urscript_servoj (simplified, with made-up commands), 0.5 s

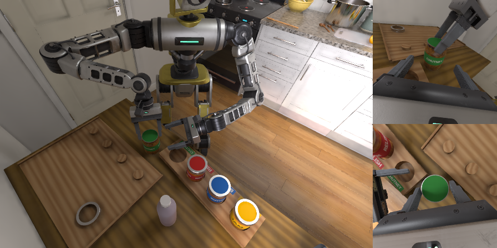R joints 91 56 -104 133 -120 73 74, 388 -170 100, 37 6 -93, 16 -99 0, 70. L joints 25 24 -51 103 -95 40 -53, 383 -94 74, 10 -96 -27, -99 -11 0, 101. Torso joints 344. Base. Camera 828 -77 674, -65 8 -76, 7 100 4
right: servoj([1.5868, 0.9689, -1.8124, 2.3259, -2.1011, 1.2759, 1.2926])
right: rq_move(92)
left: servoj([0.4340, 0.4120, -0.8939, 1.7944, -1.6518, 0.6928, -0.9177])
left: rq_move(21)
set_torso([0.344])
set_base([0.000, 0.000, 0.0000])

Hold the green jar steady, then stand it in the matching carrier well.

right: servoj([1.6188, 0.9714, -1.8061, 2.3270, -2.0586, 1.2844, 1.2757])
right: rq_move(28)
set_base([0.000, 0.000, -0.0001])
